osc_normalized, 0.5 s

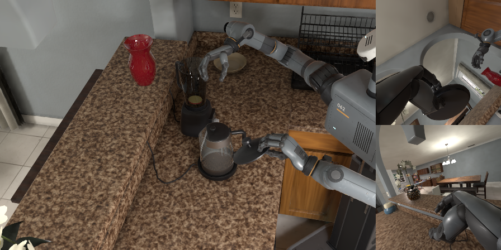R 442 -418 517, 50 61 -61, 84 -51 18, 39, tips 17 19 124, 26 75 125, 6 75 125, -15 75 121. L 495 -34 499, 48 -77 -42, -11 43 -90, 14, tips 17 -31 123, 25 -62 124, 6 -62 124, -14 -58 121. Camera 1141 713 1540, -33 -65 -69, -86 51 -7

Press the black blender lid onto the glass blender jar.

[0.175, 0.479, 0.065, -0.227, 0.232, 0.443, 0.18, 0.000, 0.000, 0.000, 0.000, 0.000, 0.000, 0.000, 0.000, 0.000, 0.000, 0.000, 0.000, -0.048, -0.456, -0.037, 0.001, -0.002, -0.217, 1.00, 0.000, 0.000, 0.000, 0.000, 0.000, 0.000, 0.000, 0.000, 0.000, 0.000, 0.000, 0.000]
